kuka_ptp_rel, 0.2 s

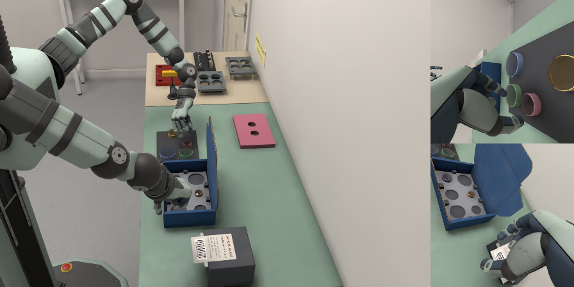R joints 148 19 6 107 -13 -28 -43, 488 -156 187, -20 5 -98, 67 73 -10, 22, tips 13 15 104, 13 63 105, 6 37 63, -9 34 55. L joints 134 52 -3 101 -12 -45 -150, 432 304 53, 37 -21 -90, 37 93 -6, 22, tips 12 -15 105, 13 -63 105, 6 -37 62, -9 -34 55. Torso joints 799. Base. Camera 666 -789 878, -10 78 -61, 99 15 3

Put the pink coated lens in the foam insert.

R: PTP_REL {A1 0.08, A2 -0.02, A3 0.00, A4 0.11, A5 0.02, A6 0.05, A7 0.01}
R: GRIP(22.2)
L: PTP_REL {A1 -1.96, A2 0.14, A3 0.56, A4 -0.86, A5 -0.64, A6 0.30, A7 -0.46}
L: GRIP(22.1)
